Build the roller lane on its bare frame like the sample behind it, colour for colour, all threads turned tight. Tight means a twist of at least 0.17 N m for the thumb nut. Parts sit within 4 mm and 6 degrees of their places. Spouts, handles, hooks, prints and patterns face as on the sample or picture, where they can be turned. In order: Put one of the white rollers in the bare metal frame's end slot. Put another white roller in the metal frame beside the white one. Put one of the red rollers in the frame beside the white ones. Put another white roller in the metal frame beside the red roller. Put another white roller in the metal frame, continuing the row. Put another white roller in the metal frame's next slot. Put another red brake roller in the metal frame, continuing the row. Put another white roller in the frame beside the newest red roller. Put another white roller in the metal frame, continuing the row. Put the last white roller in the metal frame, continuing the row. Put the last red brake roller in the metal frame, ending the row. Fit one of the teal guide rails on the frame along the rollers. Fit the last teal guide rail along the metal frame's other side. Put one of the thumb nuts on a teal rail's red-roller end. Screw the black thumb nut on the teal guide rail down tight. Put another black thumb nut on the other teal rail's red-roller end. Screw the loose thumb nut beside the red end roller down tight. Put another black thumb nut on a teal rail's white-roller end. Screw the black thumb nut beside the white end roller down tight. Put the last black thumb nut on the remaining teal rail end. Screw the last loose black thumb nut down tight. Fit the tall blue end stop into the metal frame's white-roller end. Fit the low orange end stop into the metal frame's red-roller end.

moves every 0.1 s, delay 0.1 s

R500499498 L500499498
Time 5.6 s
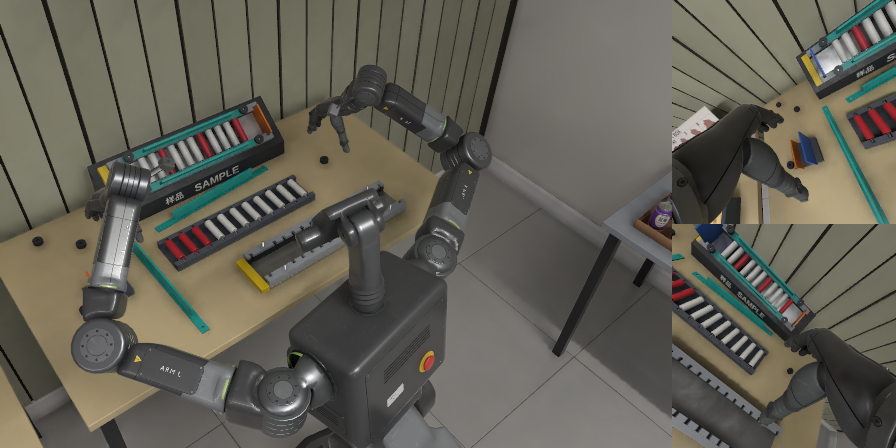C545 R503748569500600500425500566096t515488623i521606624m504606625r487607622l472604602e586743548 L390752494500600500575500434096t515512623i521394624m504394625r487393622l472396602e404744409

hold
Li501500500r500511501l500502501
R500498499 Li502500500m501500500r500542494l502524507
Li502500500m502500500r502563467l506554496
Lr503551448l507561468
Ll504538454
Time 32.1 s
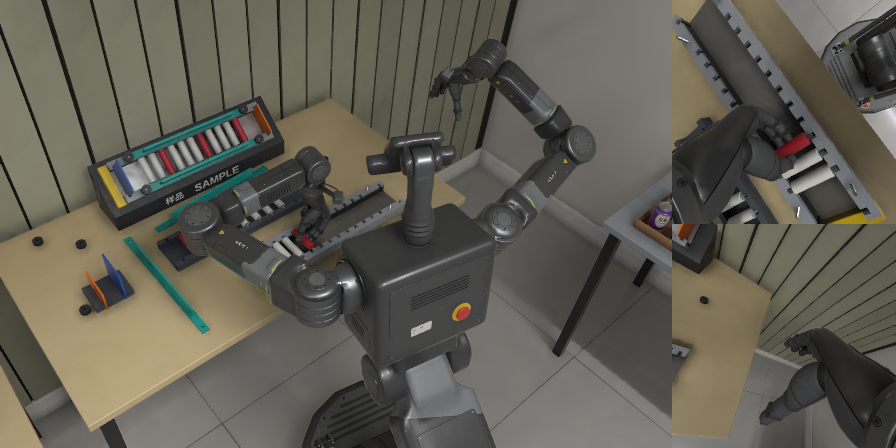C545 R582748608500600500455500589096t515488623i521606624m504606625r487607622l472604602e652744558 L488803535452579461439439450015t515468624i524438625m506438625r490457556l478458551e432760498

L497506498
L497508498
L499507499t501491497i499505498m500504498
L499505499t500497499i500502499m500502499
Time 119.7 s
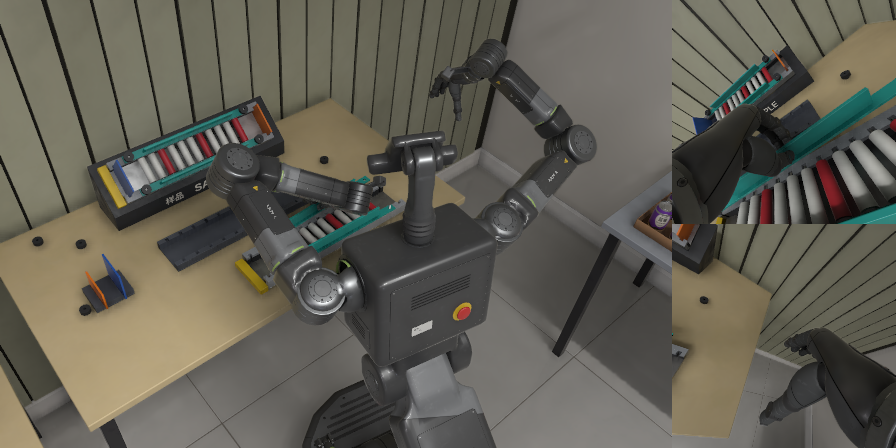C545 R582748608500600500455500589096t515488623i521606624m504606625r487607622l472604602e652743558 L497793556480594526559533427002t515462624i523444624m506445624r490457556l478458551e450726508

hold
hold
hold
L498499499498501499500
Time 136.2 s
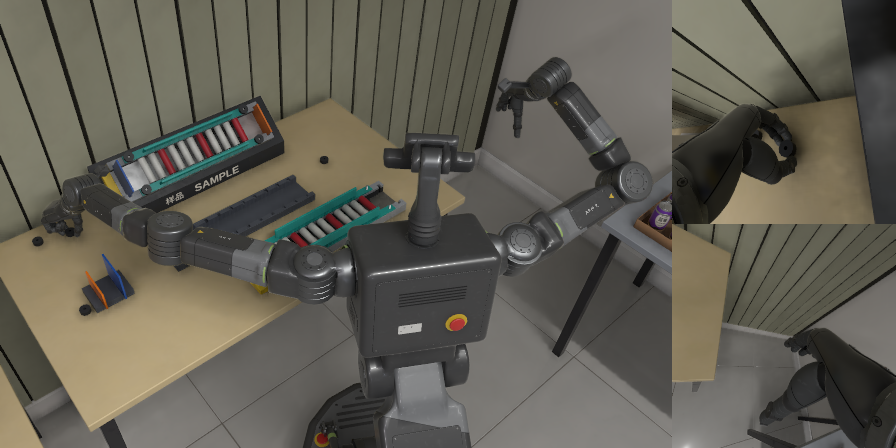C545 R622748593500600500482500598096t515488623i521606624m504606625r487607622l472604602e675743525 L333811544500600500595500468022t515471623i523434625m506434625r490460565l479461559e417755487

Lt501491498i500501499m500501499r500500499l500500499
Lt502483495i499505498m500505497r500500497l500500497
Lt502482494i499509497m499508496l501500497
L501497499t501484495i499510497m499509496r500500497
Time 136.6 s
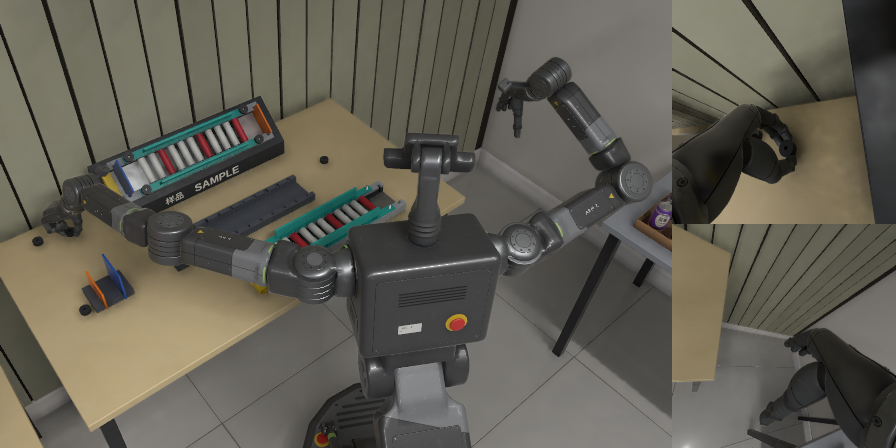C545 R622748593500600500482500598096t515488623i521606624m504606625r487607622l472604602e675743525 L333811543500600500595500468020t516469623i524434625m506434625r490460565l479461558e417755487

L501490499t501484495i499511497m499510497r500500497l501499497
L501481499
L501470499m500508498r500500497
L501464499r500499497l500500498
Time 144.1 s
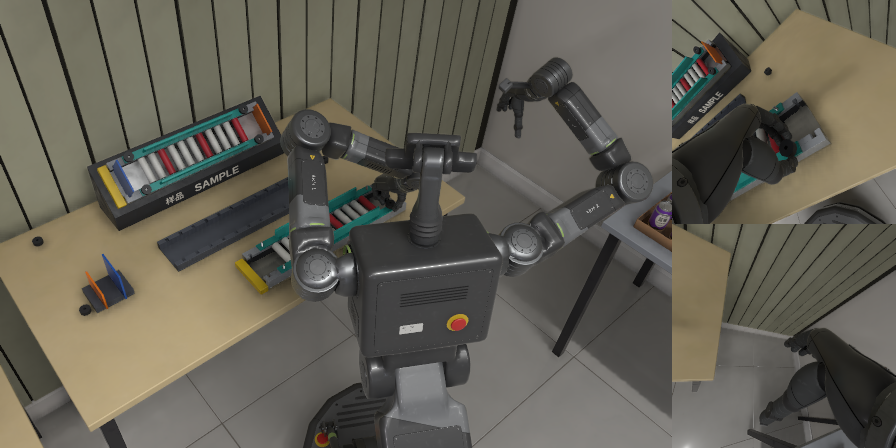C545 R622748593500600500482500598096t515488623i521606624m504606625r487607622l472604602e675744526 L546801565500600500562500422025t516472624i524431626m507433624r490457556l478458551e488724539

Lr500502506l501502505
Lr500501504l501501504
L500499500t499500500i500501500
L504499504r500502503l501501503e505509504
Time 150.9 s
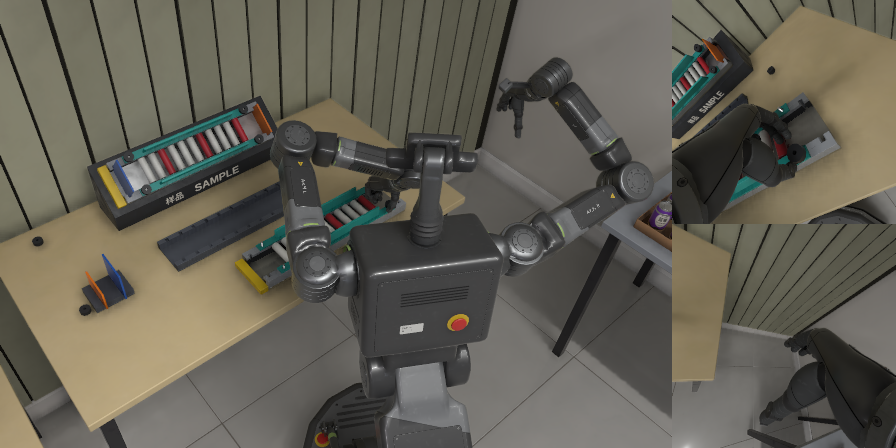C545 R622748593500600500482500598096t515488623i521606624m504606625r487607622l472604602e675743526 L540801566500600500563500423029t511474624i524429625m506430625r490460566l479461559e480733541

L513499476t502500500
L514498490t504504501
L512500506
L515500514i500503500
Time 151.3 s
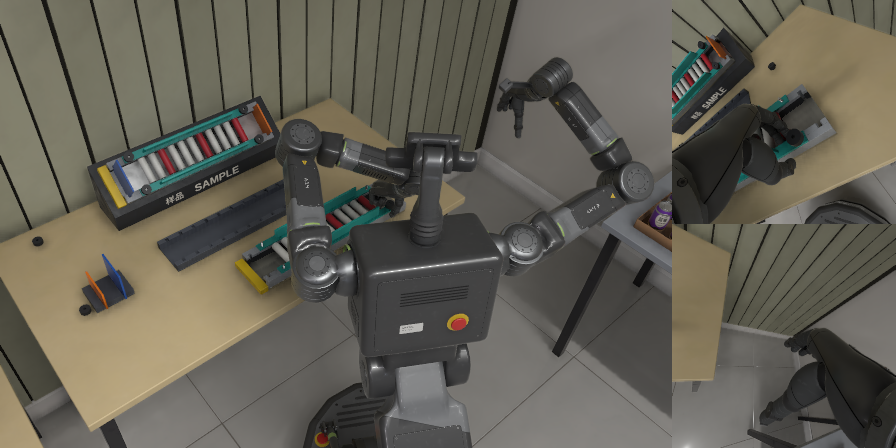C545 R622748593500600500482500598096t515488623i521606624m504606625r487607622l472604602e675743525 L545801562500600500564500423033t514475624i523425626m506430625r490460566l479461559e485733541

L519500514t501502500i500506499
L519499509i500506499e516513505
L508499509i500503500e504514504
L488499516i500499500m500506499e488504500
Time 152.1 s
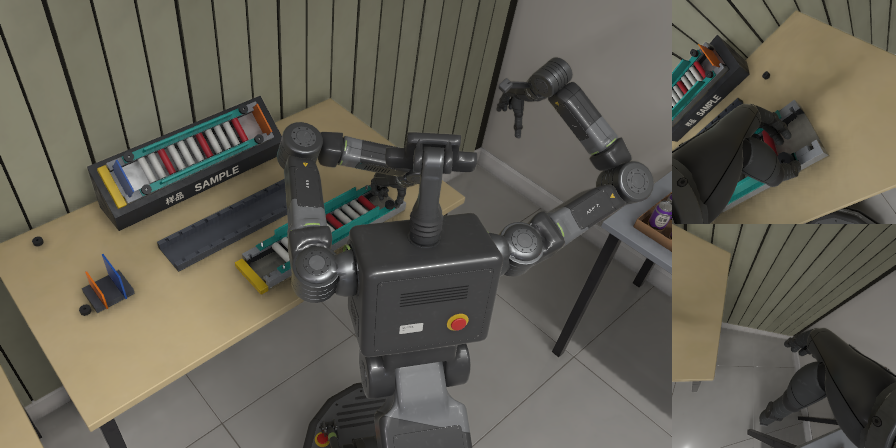C545 R622748593500600500482500598096t515488623i521606624m504606625r487607622l472604602e675743525 L546801570500600500563500422034t518480625i523430625m506431625r490460566l479461559e485736542

L486499490t495496499
L483499495t495495499
L489499491t496493499
L503499478e508495500
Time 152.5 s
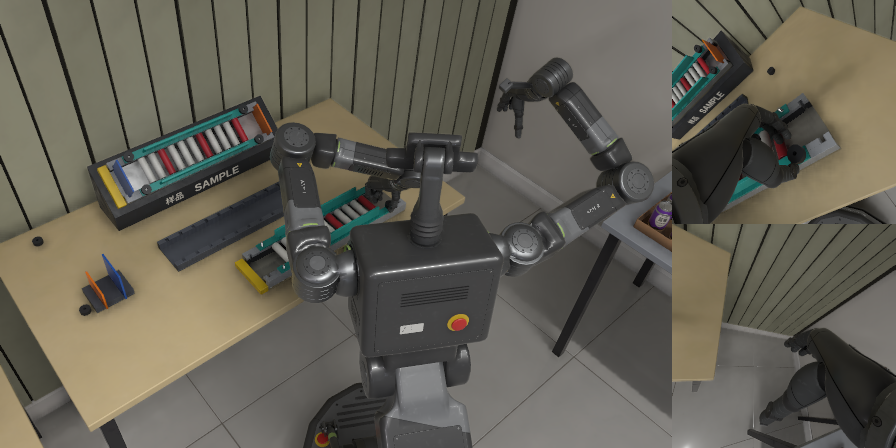C545 R622748593500600500482500598096t515488623i521606624m504606625r487607622l472604602e675743525 L541801566500600500563500422033t514478624i523430625m506429625r490460566l479461559e480736541

L513499476t500496500e517491501
L514499490t501501500e516493501
L512499507e514497501
L515499514
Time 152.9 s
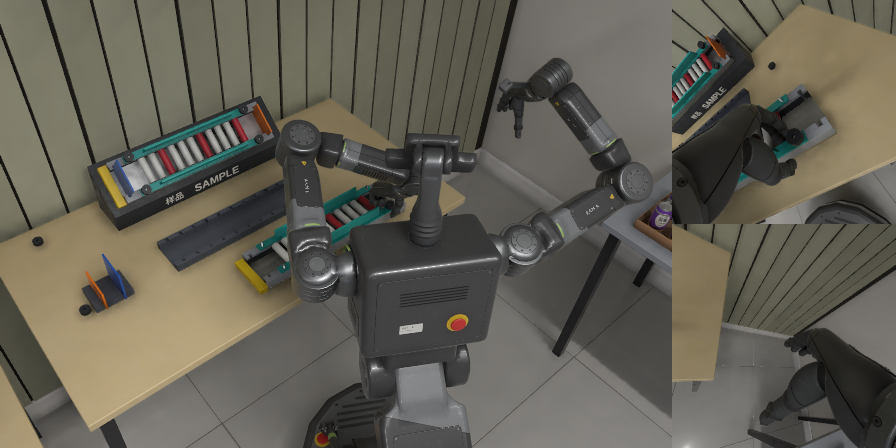C545 R622748593500600500482500598096t515488623i521606624m504606625r487607622l472604602e675744526 L544801561500600500563500423032t514475624i523427625m506429625r490460566l479461559e484734541

L518500513t501501501i501505500e517507504
L519499509e515516506
L515499508e510516505
L507499509m501506499
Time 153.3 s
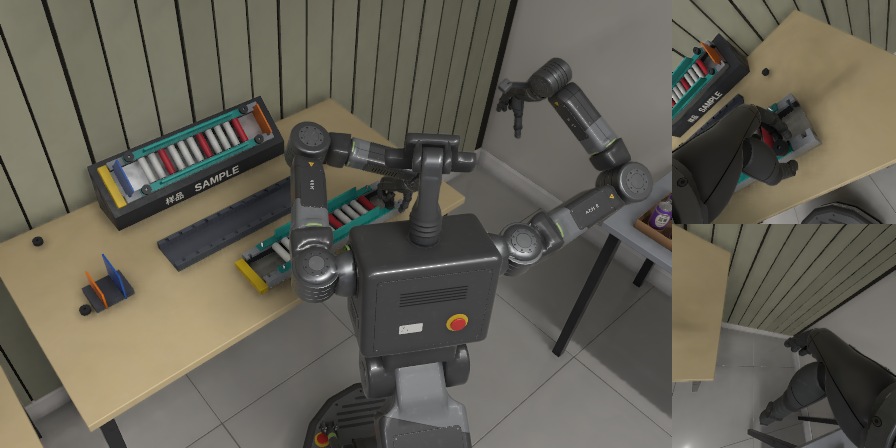C545 R622749593500600500482500598096t515488623i521606624m504606625r487607622l472604602e675744525 L551801566500600500563500423034t515477625i524430626m506424626r490460566l479461559e489736543

L495499507i500499500m501508499
L484499499m500503500e487492497
L482499494m499500500
L489499495m500498500
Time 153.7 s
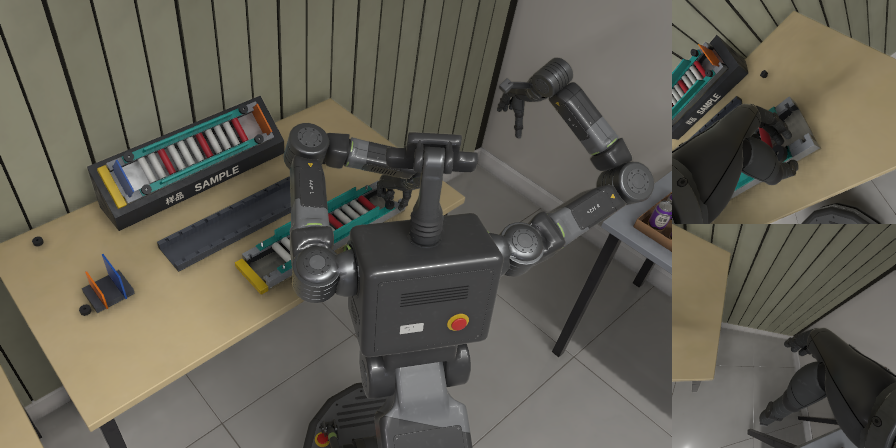C545 R622748593500600500482500598096t515488623i521606624m504606625r487607622l472604602e675743525 L549801568500600500563500422031t515477625i524430626m506431625r490460566l479461559e488737543

hold
hold
hold
L502498501
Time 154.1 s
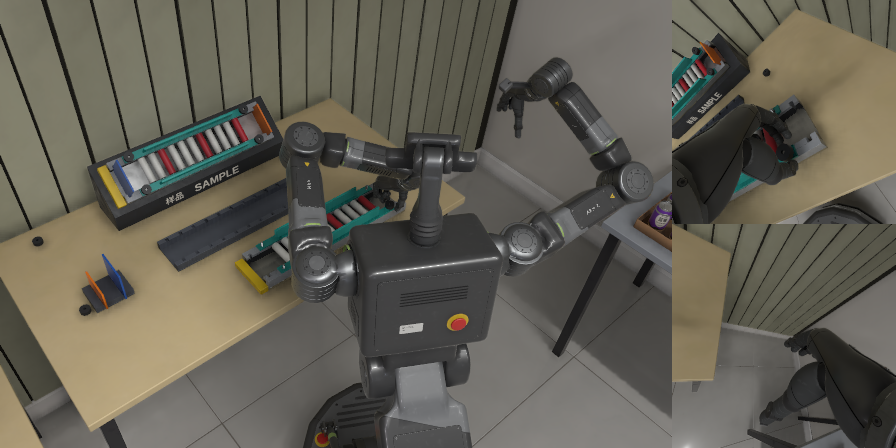C545 R622748593500600500482500598096t515488623i521606624m504606625r487607622l472604602e675743525 L547801567500600500563500422032t515477625i524430626m507429625r490460566l479461559e486736542

L503498504
L498498510
L492499513
L491499505
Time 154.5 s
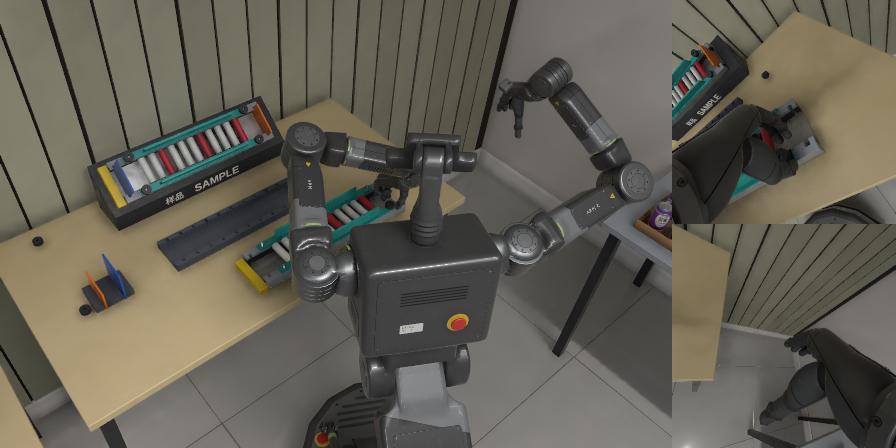C545 R622748593500600500482500598096t515488623i521606624m504606625r487607622l472604602e675743525 L547801570500600500563500422032t515477625i524430626m507429625r490460566l479461559e487736542

L493499493
L491499487
L487499487t497495499
L483499491
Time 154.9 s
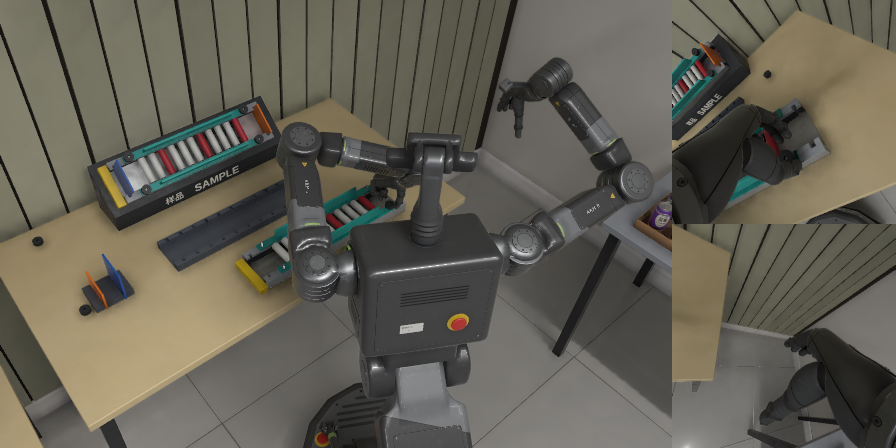C545 R623749593500600500482500598096t515488623i521606624m504606625r487607622l472604602e675743525 L545801568501600500563500422035t523479625i524430626m507429625r490460566l479461559e483736542

L483499493t490495498
L494499484t488494498e501492498
L507499473t488495498e517484498
L513499481t491497499e521486499
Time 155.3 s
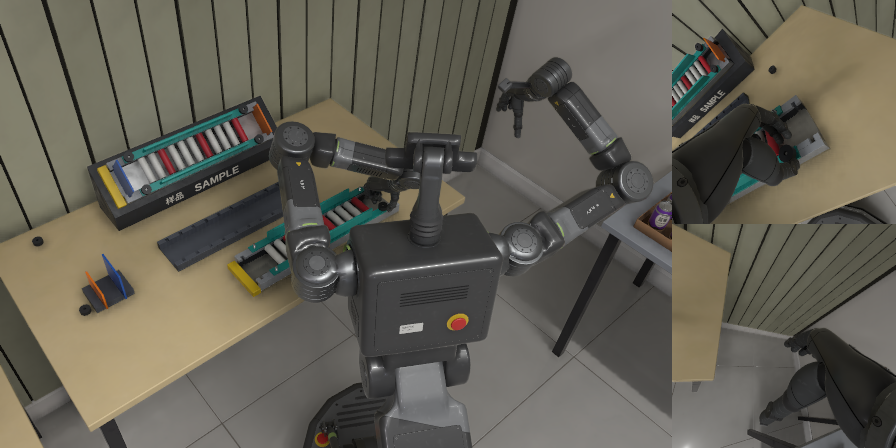C545 R622748593500600500482500598096t515488623i521606624m504606625r487607622l472604602e675743526 L542801564500600500563500423031t514475624i524430626m507429625r490460566l479461559e480735541

L513499498t501501501e515492500
L515500509t504503501i499506499m500505499e514503503
L519499513t505503501i499505499m500506499e517511505
L521499512i500502500m501507499e516519507
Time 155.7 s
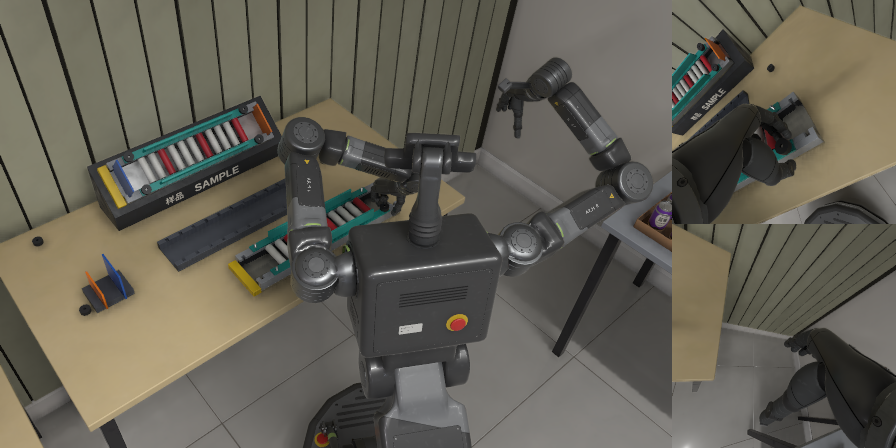C545 R622748593500600500482500598096t515488623i521606624m504606625r487607622l472604602e675744526 L547801564500600500564500423033t514476624i524430625m506425626r490460566l479461559e488733542

L518499509i500499500m500507498e513520506
L508500508500499500500i500499500m500502499e506523506
L498498511500496500500m500499500
L489500507500490500500m500498501
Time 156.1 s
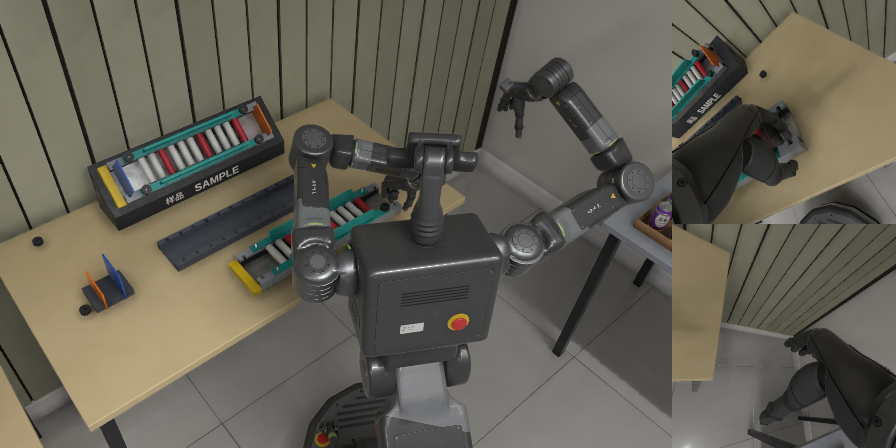C545 R623748593500600500482500598096t515488623i521606624m504606625r487607622l472604602e675743525 L553801568500600499564500423031t515477624i524430625m506432624r490460566l479461559e491739543

L485499500501485500500m500498501
L486500491501483500500
L489500487500482500500e503499500
L493500490500481500500e509498500
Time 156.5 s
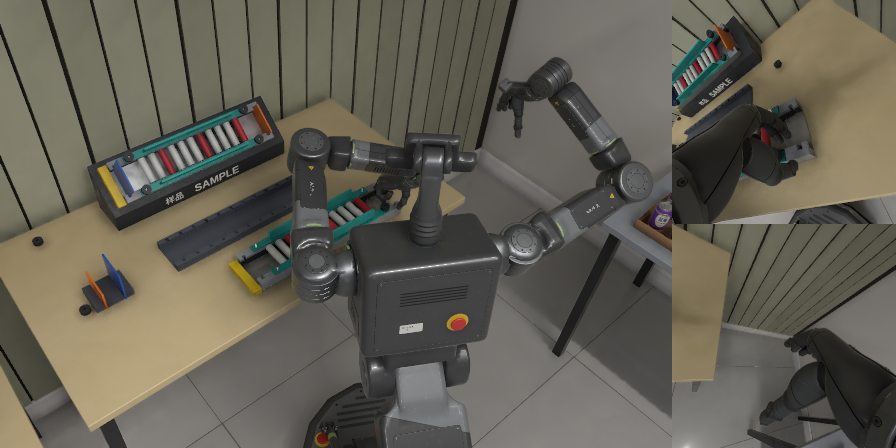C545 R622748593500600500482500598096t515488623i521606624m504606625r487607622l472604602e675744525 L547801567500600500580500440032t515477624i524430625m506430625r490460566l479461559e490741544

L497500495500481500500e510498500
L499500497500481500500
L499500497500480500500
L499499497500481500500m499503499e512499500
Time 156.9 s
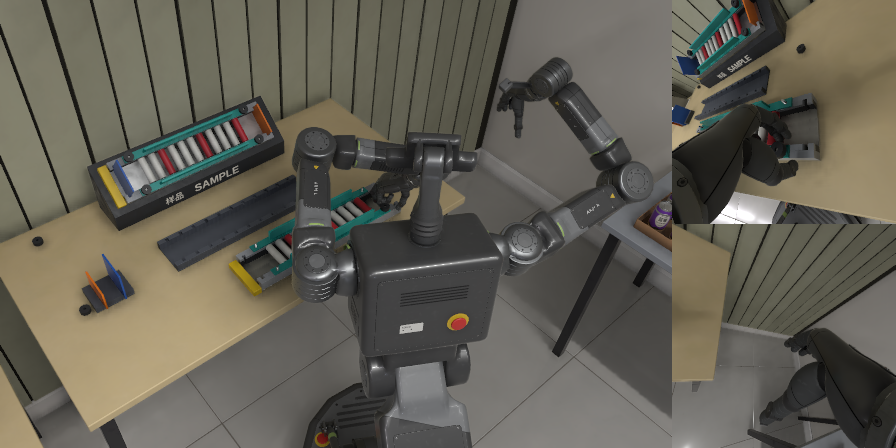C545 R622749593500600500482500598096t515488623i521606624m504606625r487607622l472604602e675743525 L546801566500600500591500459033t515477624i524430625m507427626r490460566l479461559e493741544

L499499497499482500500m499504499
L500499497499488500500e509496499
Lm499504499
L500499497500499500500
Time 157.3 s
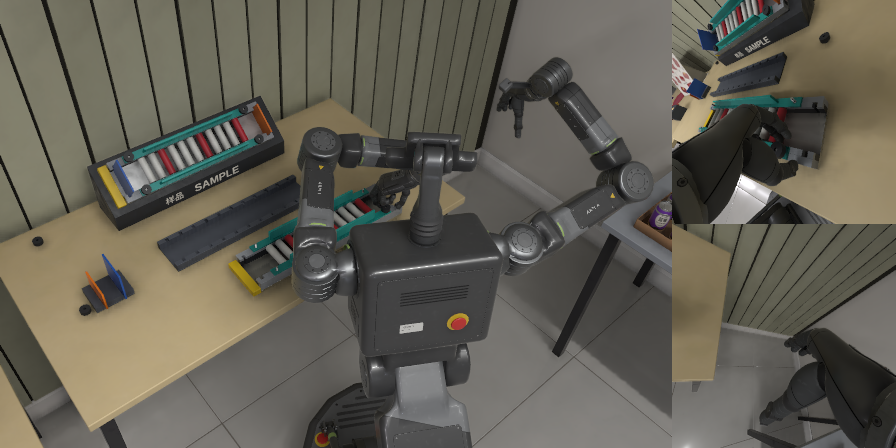C545 R622748593500600500482500598096t515488623i521606624m504606625r487607622l472604602e675743525 L546801566500600500598500479033t515477624i524430625m507428626r490460566l479461559e497740544

hold
Lm499504499
hold
Lm499503499
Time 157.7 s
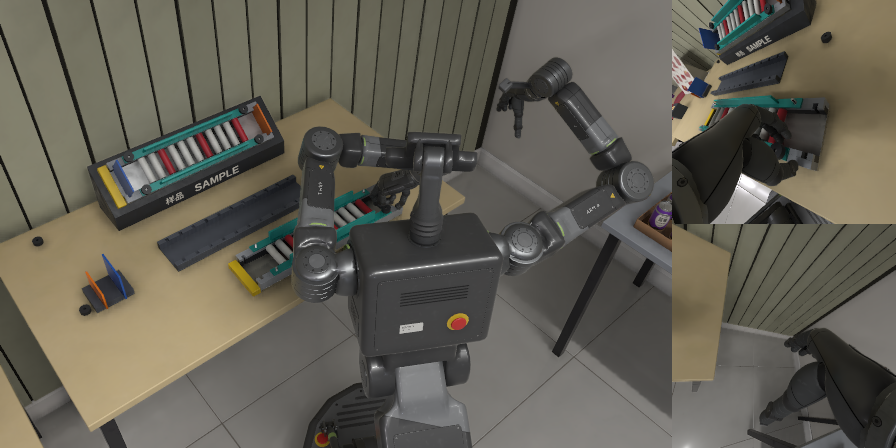C545 R622748593500600500482500598096t515488623i521606624m504606625r487607622l472604602e675743525 L546801566500600500598500479032t515477624i524430625m507430625r490460566l479461559e497740544

hold
Lm499502499
Lt501494499i500502500m500503499
Lt501486497i499506499m500507498r500500497l500499498
Lt502474492i499513497m500513496l501500497
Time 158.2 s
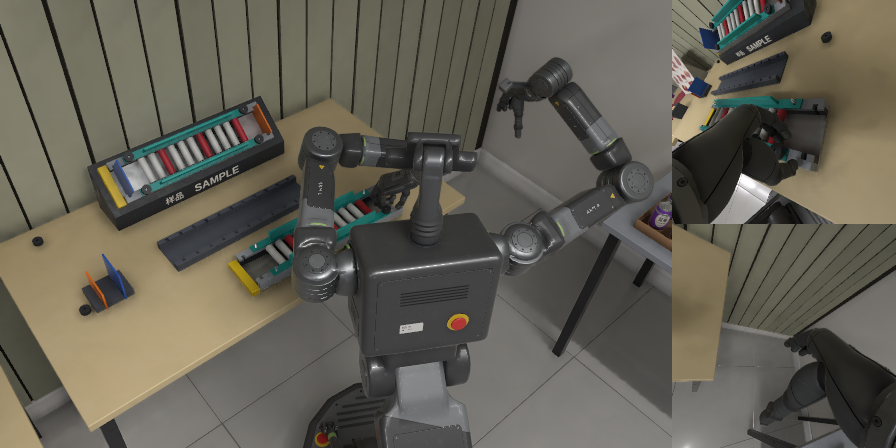C545 R622748593500600500482500598096t515488623i521606624m504606625r487607622l472604602e675743525 L546801566500600500598500479025t516471623i523432625m506431625r490460565l478461559e497740544

Lt504465484i498518494m499519492r500500497l501499497
Li498514495m499518492r500500497l501499498
Lt502482491i498512496m499520492r500500497l501499498
Lt501493498i499509497m499513495r500500497l500500498
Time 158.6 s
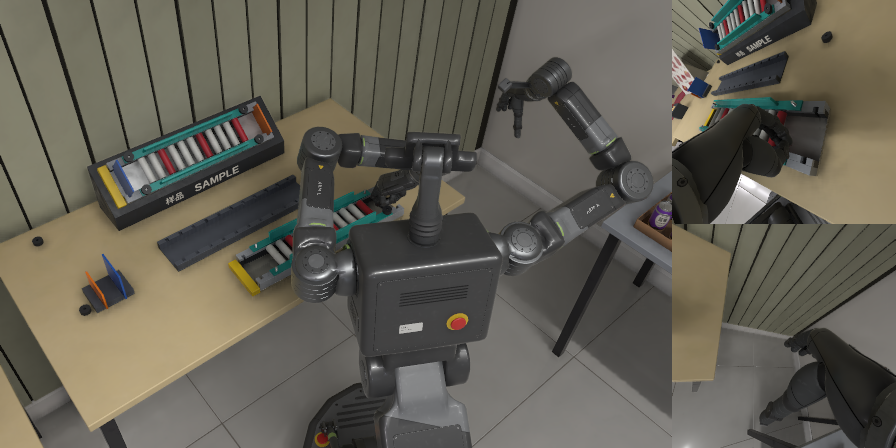C545 R622748593500600500482500598096t515488623i521606624m504606625r487607622l472604602e675743525 L546802566499600500598500479000t517447615i522442622m506439623r490460562l479460556e497740544

Lt501499502i500507499m499508498r500499497l500500498
Lt500505503i501504500m499505499l500500498
L500499497500502500500t498521508i501496503m500497503r500500504l500501504
L495499492500509499500i501496502m500496502
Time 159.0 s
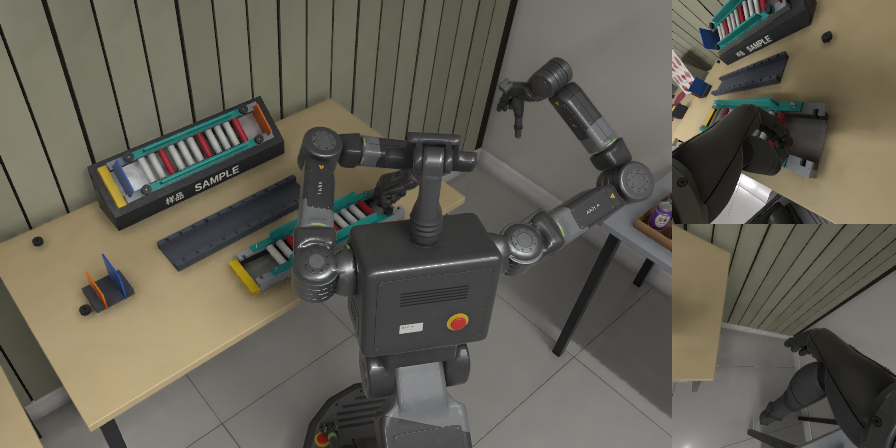C545 R622748593500600500482500598096t515488623i521606624m504606625r487607622l472604602e675743525 L546801566499600500598501479000t516450618i523443624m506442624r490459559l479460553e497740544

L491500487500517499500m500496502
L491500487500522499500t500505501r500500502
L494499491500523500500m501500500r500500502l500500502
L497500495500522500500t495499500i500501500m500501499r500500502e490489497
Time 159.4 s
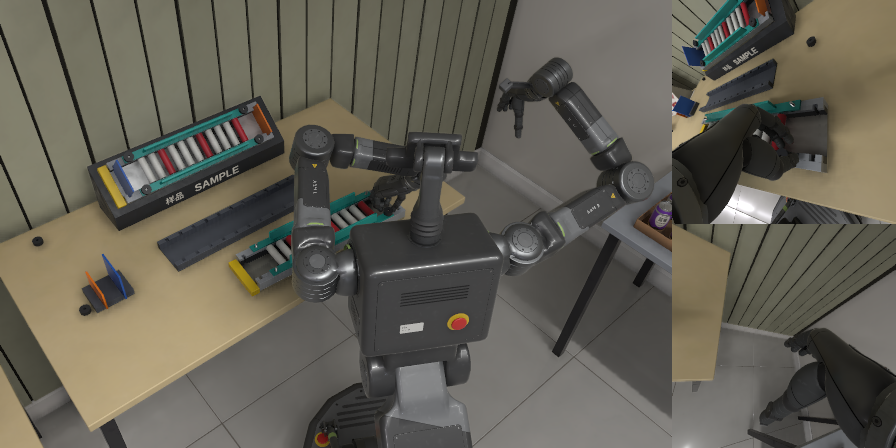C545 R622748593500600500482500598096t515488623i521606624m504606625r487607622l472604602e675743525 L544801563501600500591499458015t521468624i524438626m506437626r490460564l478461558e492739543

L497500496500522501500t492499500r500500502e492479494
L497500497500523501500t491498500e491481494
L497499497499523501500t490498500
L497500498499523500500t489498499
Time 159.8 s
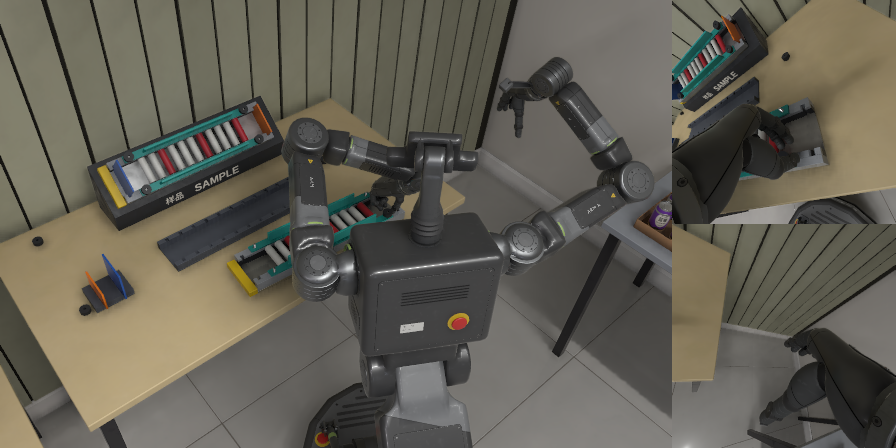C545 R623748593500600500482500598096t515488623i521606624m504606625r487607622l472604602e675743525 L544802562500600500572500431014t521468625i524439626m506439625r490460566l478461560e486732541

L497499499500523500500t488499499
L497499498500523500500t487499498
L497499497500523500500
L497499498500522500500t488499498
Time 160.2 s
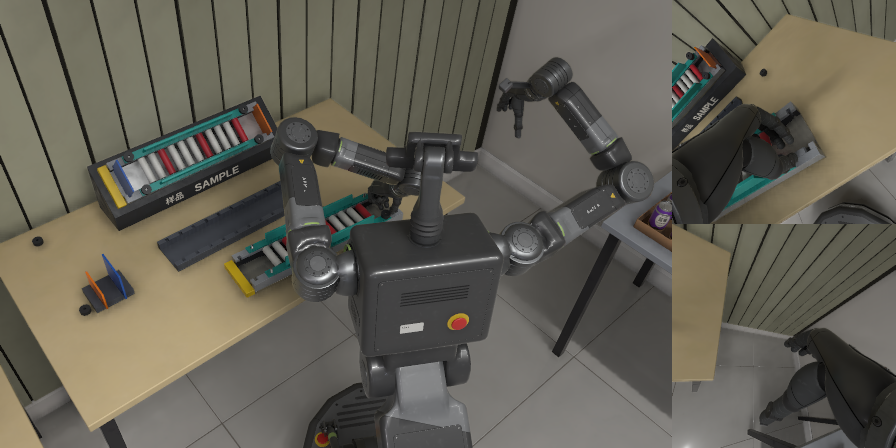C545 R622748593500600500482500598096t515488623i521606624m504606625r487607622l472604602e675743525 L544801562501600500552500414013t518467624i524439626m506439625r490460566l478461560e481732540

L496499499500522500500t488500499
L496500499500522500500
L496500499500522500500
L496500499501522501500
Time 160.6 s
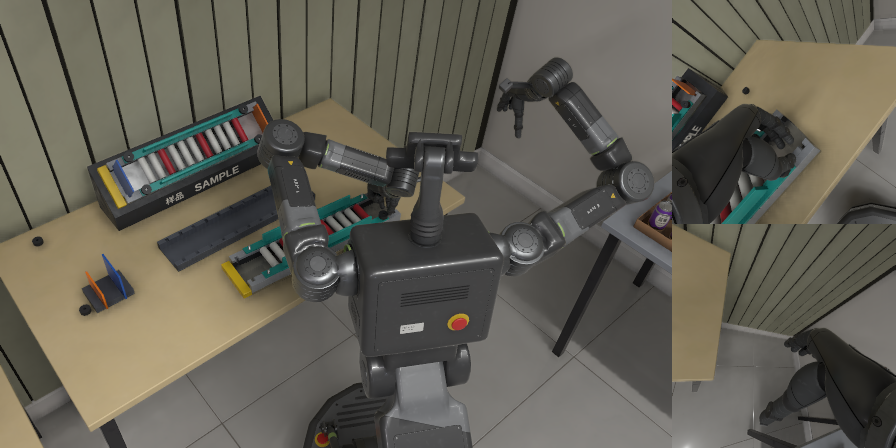C545 R622748593500600500482500598096t515488623i521606624m504606625r487607622l472604602e675743525 L544801562501600500525499403013t515467624i524439626m506439625r490460566l478461560e474732539

L496500499501522501500
L496500499500522500500t490500499
L496500500500521500500
L496499500500514500500
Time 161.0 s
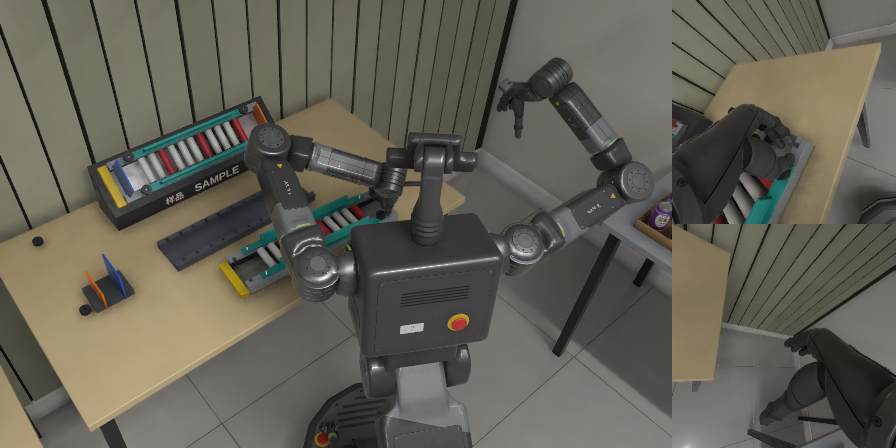C545 R622748593500600500482500598096t515488623i521606624m504606625r487607622l472604602e675743525 L544801562501600499496499400012t514466624i524439626m506439625r490460566l478461560e466733536

hold
Lt491502500
Lt493503500
hold
Lt495507500i500496500m500497500
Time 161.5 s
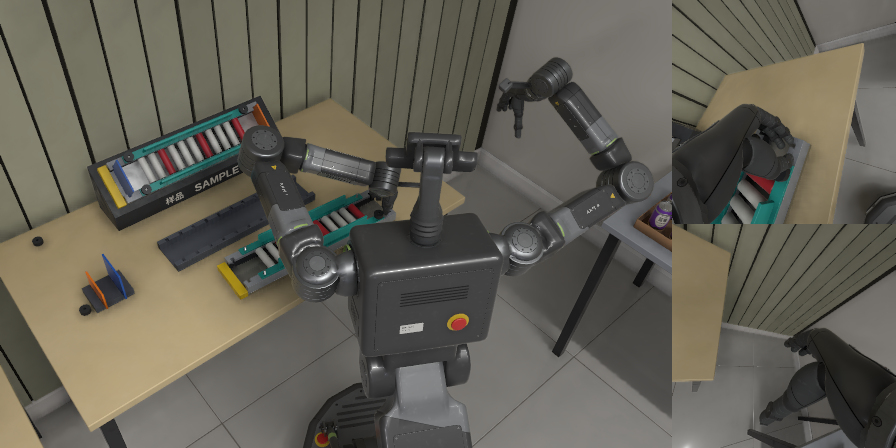C545 R622748593500600500482500598096t515488623i521606624m504606625r487607622l472604602e675743525 L544801562501600499488500401012t512466624i524439626m506439625r490460566l478461560e463734535

Lt496514500i500491500m500492500
Lt496517500i500491500m500491500
Lt497518500
Lt497517500
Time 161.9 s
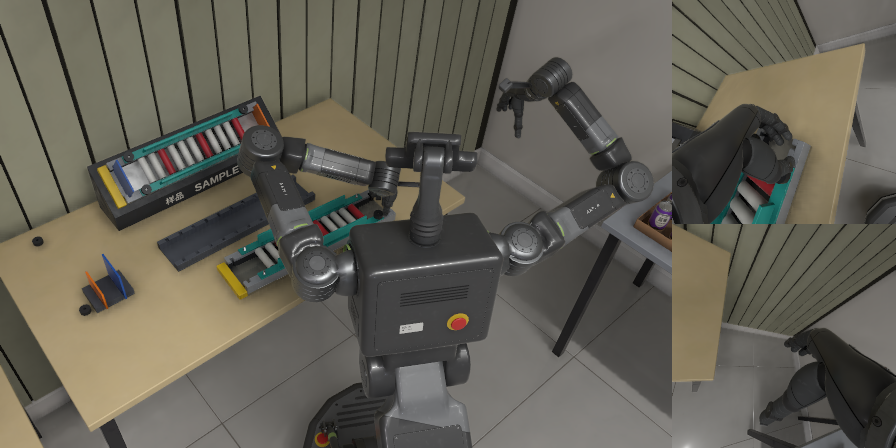C545 R622748593500600500482500598096t515488623i521606624m504606625r487607622l472604602e675743525 L544801562501600500488500401029t513474624i524430626m506430625r490460566l478461560e463734535

L497500498t497514500
Lt498510500
Lt498507500
Lt499506501
Lt499504501
Lt499502501
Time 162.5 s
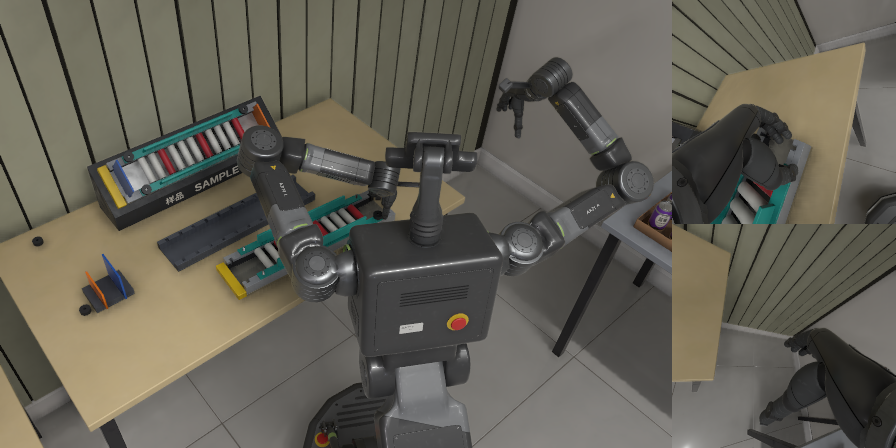C545 R622748593500600500482500598096t515488623i521606624m504606625r487607622l472604602e675743525 L544801562501600499488500401039t513483624i524430626m506429625r490460566l478461560e462734535

Lt500500501
L500496499t500499500
L502492499t500499500
L499483499501498500500t500498500
L494474499501496500500t501498500i500503500m500501500
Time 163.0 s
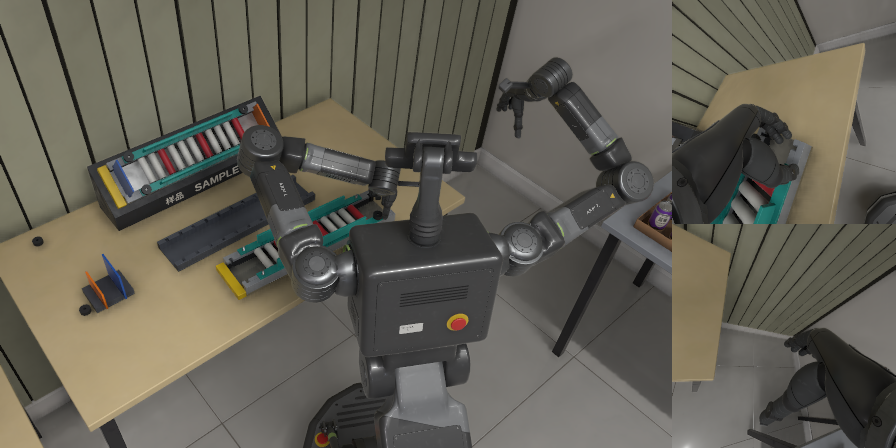C545 R622748593500600500482500598096t515488623i521606624m504606625r487607622l472604602e675743525 L544800562501600499488499401038t514482625i524430626m506429625r490460566l478461560e463733535

L482472498501491500500t501494500i500506500m500505500
L470479498502485500500t501494500e485484486
L463488497502482500500t501494500m500505500
L460492497502480501500t500494500
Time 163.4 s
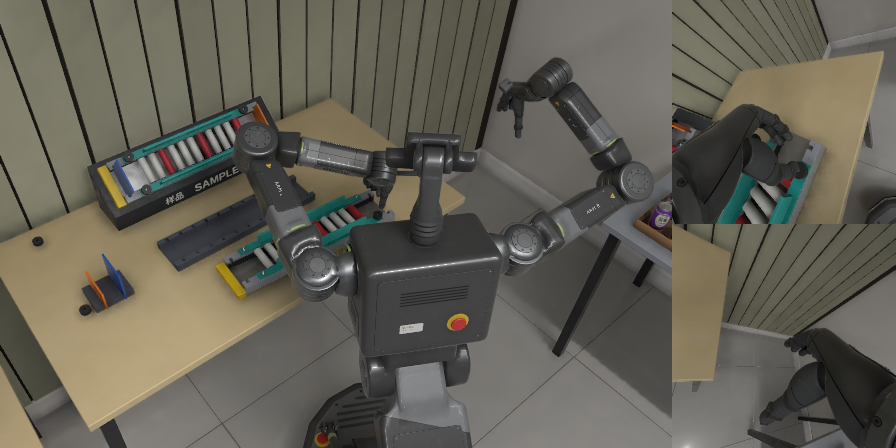C545 R622748593500600500482500598096t515488623i521606624m504606625r487607622l472604602e675743525 L538792562501600501499501400028t515477625i524435626m506433625r490460566l478461560e459728531

L461494497502480501500t500497499i499501499
L461495498502480501500t501491498i499504499m500504499r500500498l501500499
L461497498502480501500t500498500i500499500m500501500r499500500l501500500
L461497498502481501500i500499500r500500501e487496487
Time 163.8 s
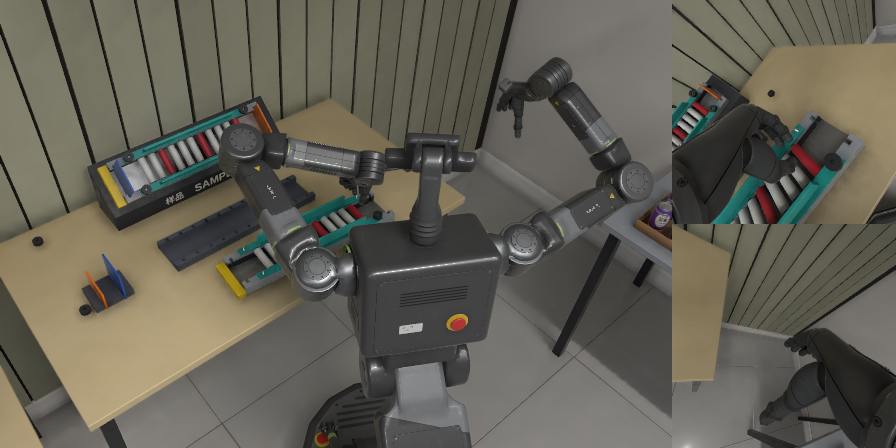C545 R622748593500600500482500598096t515488623i521606624m504606625r487607622l472604602e675743525 L523789561499600504526504404019t515471624i523437625m506436625r490460566l478461560e452726526

L461499497502481501500m500498501r500500501
L462500497502481501500
L470506498501484502500
L481510499500490501500
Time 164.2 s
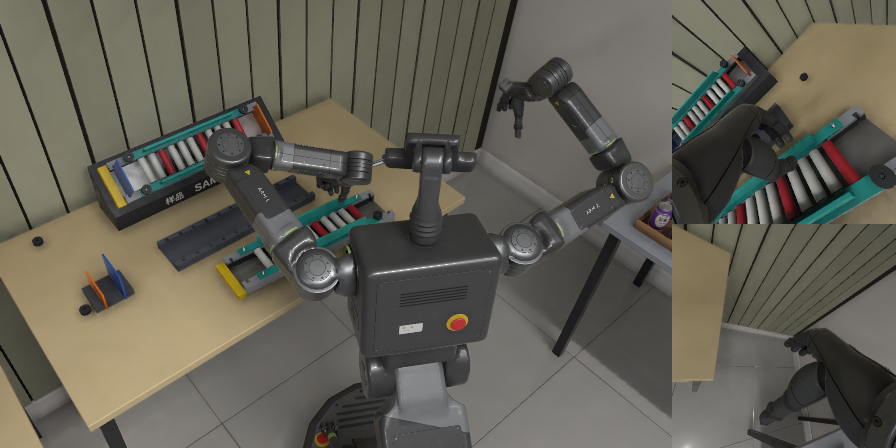C545 R622748593500600500482500598096t515488623i521606624m504606625r487607622l472604602e675743525 L506789561497600506553507415020t515471625i523436625m506436626r490460566l479461560e445726520

L492509500500496501500
hold
L499500499
hold
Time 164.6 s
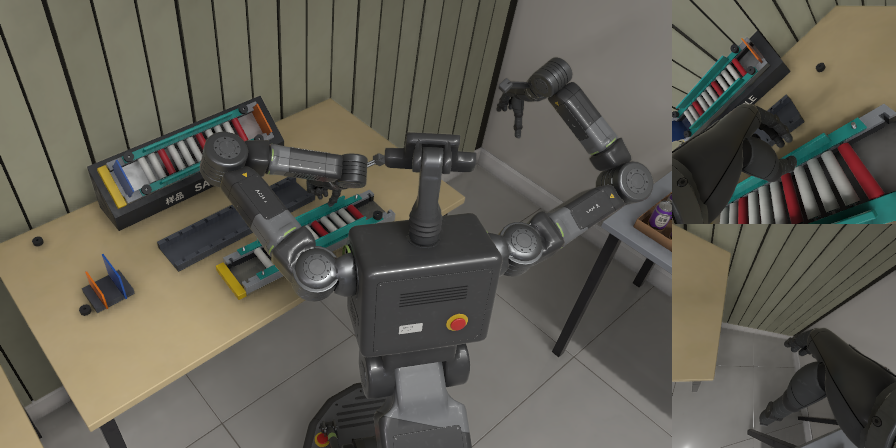C545 R622748593500600500482500598096t515488623i521606624m504606625r487607622l472604602e675744525 L503792561495600506558508419020t515471625i523436625m506436626r490460566l479461560e444728521

hold
L499503499
L499508500
L499513500500500499500
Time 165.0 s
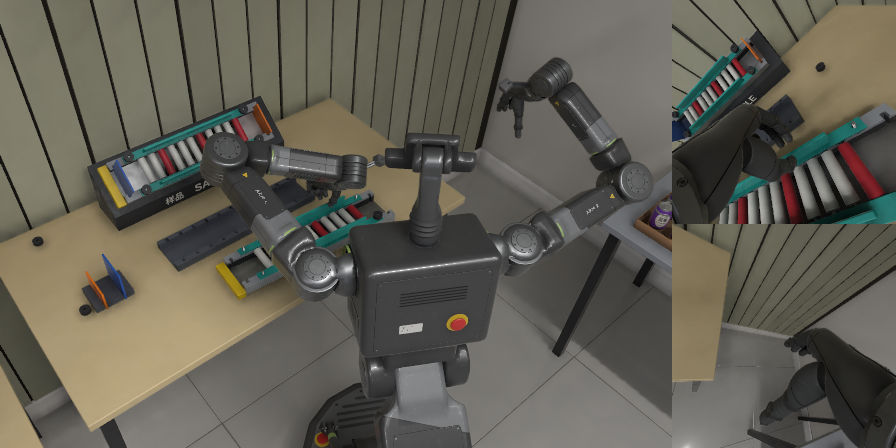C545 R622748593500600500482500598096t515488623i521606624m504606625r487607622l472604602e675743525 L502793561495600506558508419020t515471625i523436625m506436626r490460566l479461560e444728521

L499516500
L498515499
L499512499
L499506499
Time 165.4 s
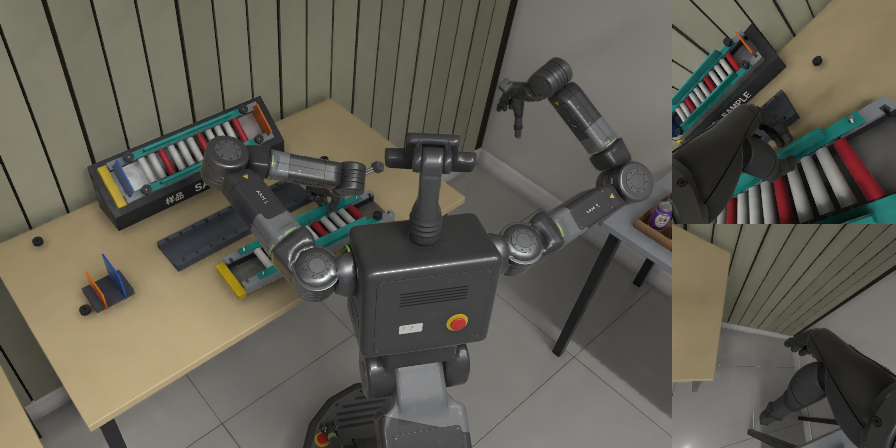C545 R622748593500600500482500598096t515488623i521606624m504606625r487607622l472604602e675744525 L502799561496600506558507419020t515471625i523436625m506436626r490460566l479461560e444732522

hold
hold
Lt500496500i500502501m500503500
Lt500494500i500504501m500506500
Li500505500
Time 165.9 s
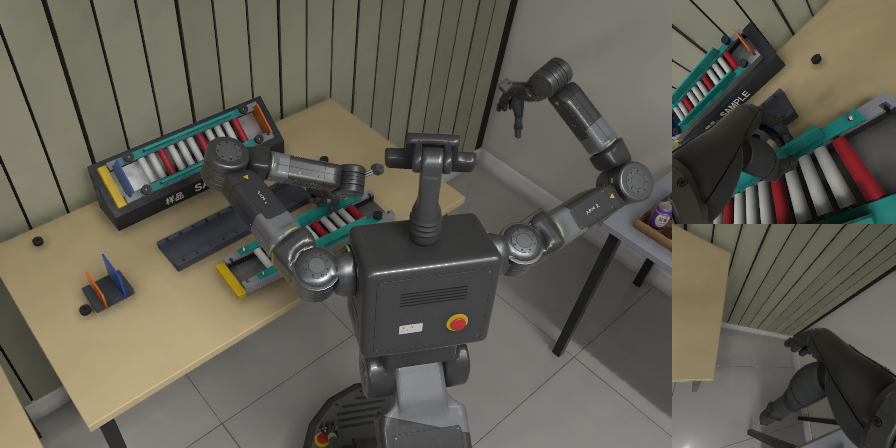C545 R622748593500600500482500598096t515488623i521606624m504606625r487607622l472604602e675743525 L502800561496600506558507419015t515468625i523438626m506438626r490460566l479461560e444733523

Lt500495500i500507500m500506500
Lt500495500i500507500m500506500
Lt500495500i500506500m500506500
Lt500500499i500506499m500506499
